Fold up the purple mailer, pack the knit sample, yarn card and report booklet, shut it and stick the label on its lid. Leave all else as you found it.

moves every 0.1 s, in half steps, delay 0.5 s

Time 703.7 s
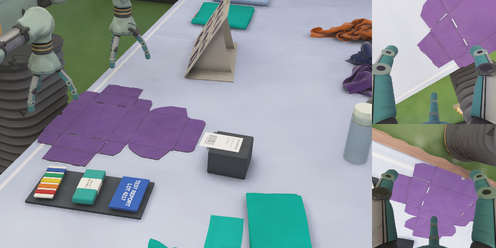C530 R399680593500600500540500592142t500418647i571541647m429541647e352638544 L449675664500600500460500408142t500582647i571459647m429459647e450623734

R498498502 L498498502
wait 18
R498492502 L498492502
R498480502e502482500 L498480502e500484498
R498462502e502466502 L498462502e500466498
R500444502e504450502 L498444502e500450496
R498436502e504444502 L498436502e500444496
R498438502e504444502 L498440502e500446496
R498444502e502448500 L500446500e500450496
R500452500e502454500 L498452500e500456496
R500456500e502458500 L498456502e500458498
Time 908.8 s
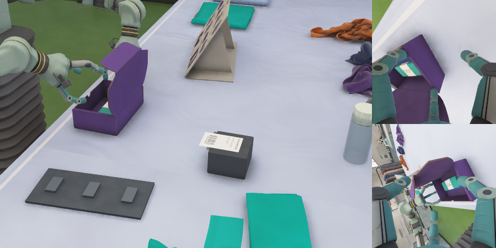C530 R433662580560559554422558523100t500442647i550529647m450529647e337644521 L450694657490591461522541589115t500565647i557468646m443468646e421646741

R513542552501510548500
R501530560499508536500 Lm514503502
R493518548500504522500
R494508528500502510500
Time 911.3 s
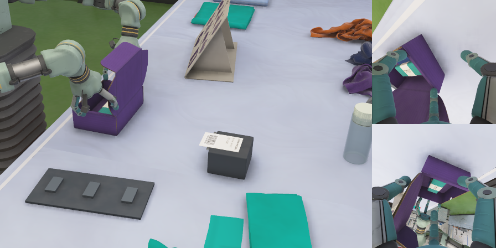C530 R437679588525583550413496549101t500441647i550529647m450529647e358641531 L449694657490591460522541589114t500565647i557467646m445468646e421646742

R513500544512520490500t500508500e512520512 Li478516501m507502502
R515502540510518488500t500509501
R517504538508516488500t500511501 Li479514501m505500501
R521510538498516486500t500512501
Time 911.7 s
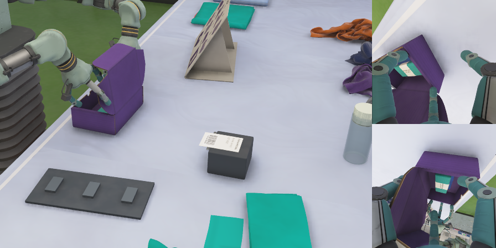C530 R434677597541582539433498574103t500437646i550529647m450529647e357643531 L449694657489591461522541589110t500565647i555469646m448469646e421645741

R525518538486516484500t500510501i499499500m502498500 Lm504499501
R527524538476518484500t500512501i493495500m508495500 Li480512501m503498501
R529524538474516484500t500516501i487492500m514492500 Li480511502m502497501
R529524532472510488500t500508501i501501500m498501500 Li481511502
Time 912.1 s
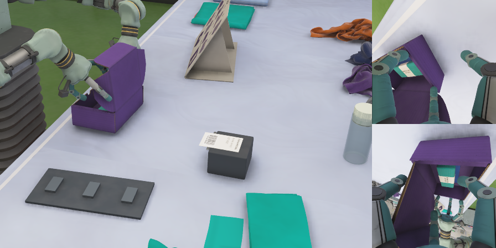C530 R437677603552577538444497583104t500436646i550529647m450530647e358646532 L449694657490591460522541589109t500565647i555470646m448470647e421646742

R528528524468504493500t500508501 Li482510502m501496501
R528526518466498499500t500510501 Li484509502m500495501
R526524516468496499500t500513501e547464543 Lm499495501
R524522516476494502500t500515501e535470533 Li486508502m499493501
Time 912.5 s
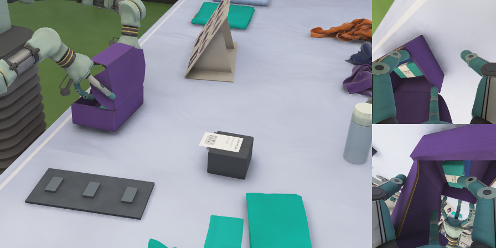C530 R441679607564573524455509589099t500435646i547527647m454527647e365647538 L449694658490591461522541589108t500565647i554471647m448471647e421645742

R514516514490494502500t500517501e520480518 Lm498491500
R498502508510492506500t500518502e490504490 Li488508501m498490500
R482490504530488510500t500519502 Li489508501m497489500
R468482497542486515500t500520501 Li490508501m497488499
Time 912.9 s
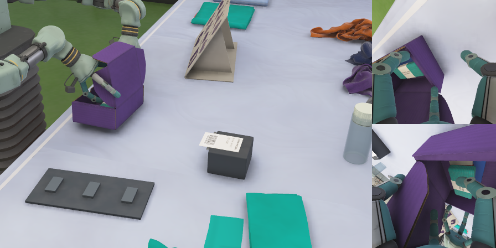C530 R445681609569572508460528588104t500433646i549529647m451528647e372644544 L449693658490591461522541589107t500565647i552470647m447472647e421645742

R458478489544484517500t500520501 Li490509501m496488499
R450478471534472527500t500520500 Li491509502m495490499
R453480447519460532500t500510500 Li499503501m497498500
R463480433506460528500t500496500 Li509494499m499505500
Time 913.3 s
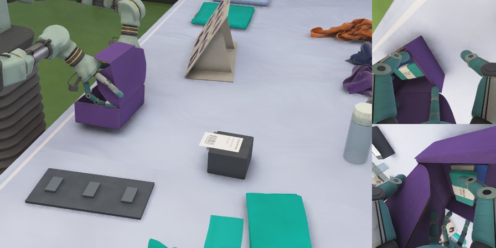C530 R447682609569572507460529587104t500435646i550529647m450529647e371642543 L450693658490591460522541589107t500565647i552469648m447472647e421645742

R477488440498468520500t500491500 Li511492498m501507500
R489496462496482512500t500488500 Li509493498m501507500
R498498482t500491500
hold
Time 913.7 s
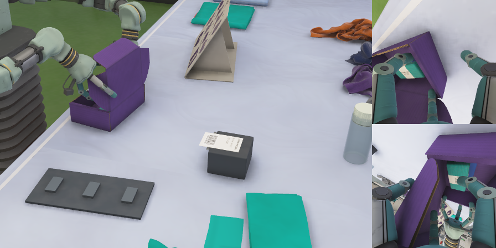C530 R440679606557576532448503585091t500455647i550529647m450529647e360643533 L450698657490592463523539589107t500565647i544476649m443460646e421647741

hold
Li501500500
hold
hold
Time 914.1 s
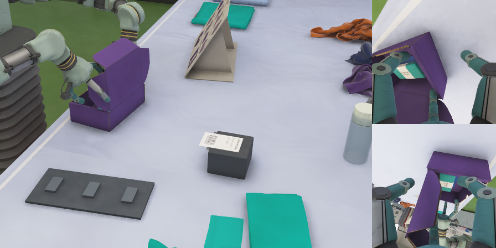C530 R435677597541582541433496574097t500446647i550529647m450529647e357639530 L449697657491593464523538590113t500565647i554468647m443467646e421646741

R496498502 Lm501501500
hold
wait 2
L496472500m500501501
L496450500
